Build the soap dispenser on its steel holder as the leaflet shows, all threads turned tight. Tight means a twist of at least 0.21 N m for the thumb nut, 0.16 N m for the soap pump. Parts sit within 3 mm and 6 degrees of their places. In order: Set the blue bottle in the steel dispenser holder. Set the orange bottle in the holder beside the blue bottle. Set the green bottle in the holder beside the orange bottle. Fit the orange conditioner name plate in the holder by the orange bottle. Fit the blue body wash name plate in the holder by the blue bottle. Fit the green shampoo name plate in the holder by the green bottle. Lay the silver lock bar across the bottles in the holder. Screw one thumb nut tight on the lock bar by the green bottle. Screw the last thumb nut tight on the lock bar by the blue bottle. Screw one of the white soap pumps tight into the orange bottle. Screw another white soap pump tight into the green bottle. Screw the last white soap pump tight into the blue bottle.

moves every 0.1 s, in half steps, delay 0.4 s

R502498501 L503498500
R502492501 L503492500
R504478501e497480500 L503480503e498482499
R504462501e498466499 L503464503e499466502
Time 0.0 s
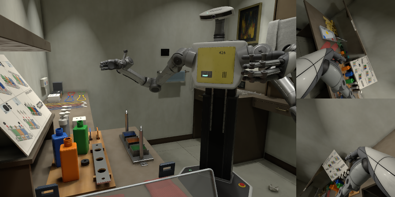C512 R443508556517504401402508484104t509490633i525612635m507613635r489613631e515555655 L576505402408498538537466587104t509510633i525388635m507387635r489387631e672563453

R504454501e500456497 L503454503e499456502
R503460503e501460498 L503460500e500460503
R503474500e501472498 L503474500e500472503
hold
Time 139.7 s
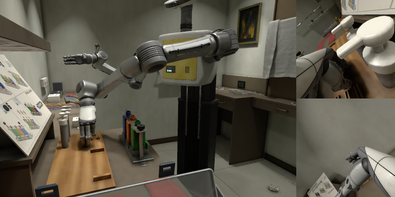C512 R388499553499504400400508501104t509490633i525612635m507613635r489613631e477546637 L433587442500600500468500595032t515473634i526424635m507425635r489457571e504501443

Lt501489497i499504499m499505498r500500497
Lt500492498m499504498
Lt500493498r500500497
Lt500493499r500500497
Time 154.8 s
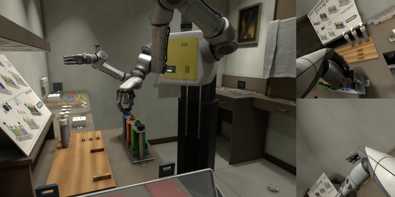C512 R389499553499504400400508501104t509490633i525612635m507613635r489613631e477546637 L474558467500600500571500570023t515469634i526430636m507429636r489456571e520444429

L504498495502616501500t503467486i498513495r500500497
L503498497502616501500t503468486i498514495r500500497
L501498496502614501500t503469487i498512496r500500497
L501498496503614500500t502472489i498511497m499515494r500500497
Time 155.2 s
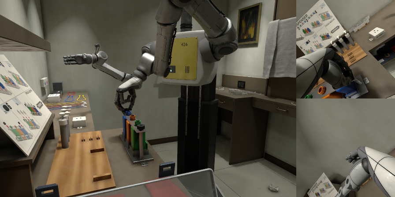C512 R389499553499504400400508501104t509490633i525612635m507613635r489613631e477546637 L474558468500600500596500528018t516467634i525434634m507431635r489456570e529445419

L500498497501616498500t502475491i498509497m499514495r500499497e491534492
L500498497500614500500t502477492i498508497m499512495r500499497
L500498497500614500500t501480493i499507498m500510496r500499497
L498498499501614498500t501483494i499506498m500509496
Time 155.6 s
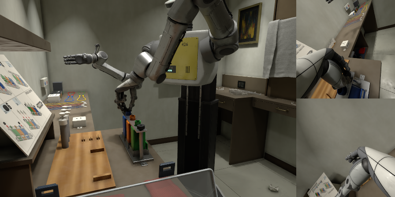C512 R389499552499504400400508501104t509490633i525612635m507613635r489613631e477546637 L474558467500600500580500440017t516466634i526435634m507431635r489456566e541450406

L498498499501614498500t500484495i499506498r500499498
L497500500500614500500t500483495m500510496e418526564
L499498502498616499500t501480493i499508497m500512495r499498499
L499498502498614499500t501477492i499510497m499513495
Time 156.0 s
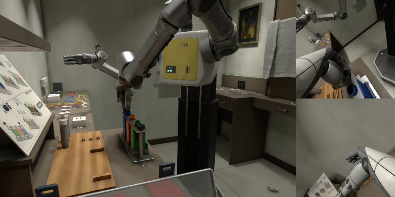C512 R388499552499504400400508501104t509490633i525612635m507613635r489613631e476546637 L475558467499600499522500402017t516466634i525434635m506431635r489455562e537456407

L499498504498614499500t501476492
L499498504498614499500t501476491m499514495e438500587
L501498506498616499500t501476491i498509497
L501498506498614499500t501477492m500513495
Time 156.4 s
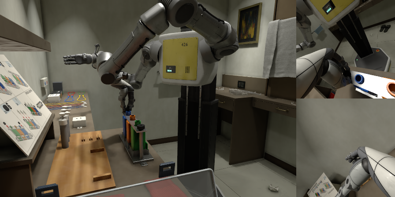C512 R388499552499504400400508501104t509490633i525612635m507613635r489613631e477546637 L474558466499600500444500417018t516466634i525434635m507431635r489454560e522461418

L503498505497614500500t501478492i498508497m500512495e468472572
L503498505499614502500t500479493
L503498505500616500500t500479493i499507498m500511496
L506498505498616499500t500480493e496468536
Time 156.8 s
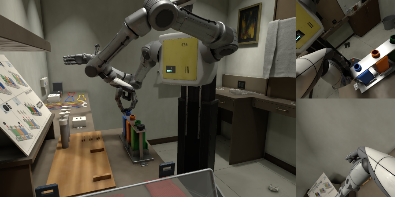C512 R388499552499504400400508501104t509490633i525612635m507613635r489613631e477546637 L474558466500600501401500484017t516466634i526435635m506431635r488453560e510461434

L506498505498616499500t500480493e503470518
L505498504500614500500t500480494m500510496
L506498502500614500500t500480494i498506498
L506500502499616502500t500481494
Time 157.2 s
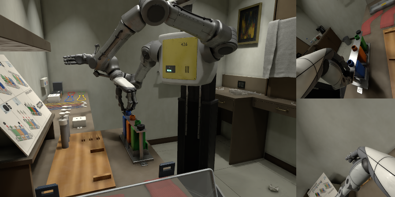C512 R388499553499504400400508501104t509490633i525612635m507613635r489613631e477546637 L473558466500600501427500569017t516467634i526435635m507431635r488453560e506452446

L506502502500616500500t500481494m500509496
L507500501503614500500t499482494i499505498m500508496e534458478
L508498499502614501500t499483494
L508498499502616501500t499482494
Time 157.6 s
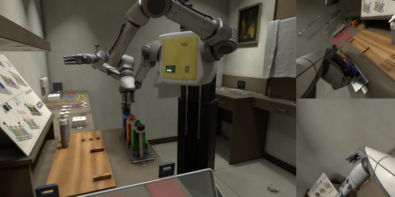C512 R389499553499504400400508501104t509490633i525612635m507613635r489613631e477545637 L473558467500600499500501600018t516467634i525435635m507432635r488453560e509444447

L506498499500616500500t500479493i499507498m499510496e546474447
L505498497500614500500t500475491i499509497m499512495
L505498497500614500500t500474491m499513495
L505500497502606501500t500474491e546500442
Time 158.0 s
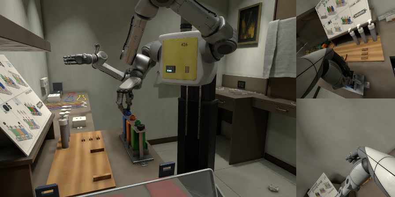C512 R388499553499504400400508501104t509490633i525612635m507613635r489613631e477546637 L473558467500600500565500576018t516467634i525435635m507431635r488453560e515438443

L504498495502570501500t500475491e530506457
L504498495t500476491
Lt500477492m500513495
Lt499479492i498508497m500512495
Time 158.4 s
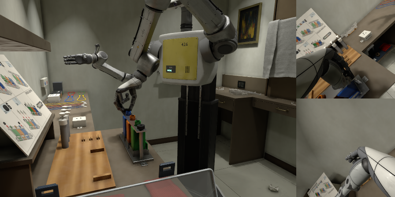C512 R389499553499504400400508501104t509490633i525612635m507613635r489613631e477546637 L474558468501600499600499495017t516466634i526435635m507431635r488453560e527433430

Lt499484495i499506498m500509496
Lt500494499i500502500m499503499
L503498497500500500500t500501500i501500500m499500500
Li500499500m499500500
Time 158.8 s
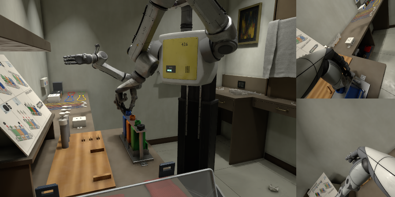C512 R388499553499504400400508501104t509490633i525612635m507613635r489613631e477546637 L474558467500600500596500474017t516466634i526434635m507431635r488453560e529434427

L501500498m500499500
Lt500500499i499499500
Lt500502500i499497500m500497500
Lt499505500i499494500m500496500r500502503
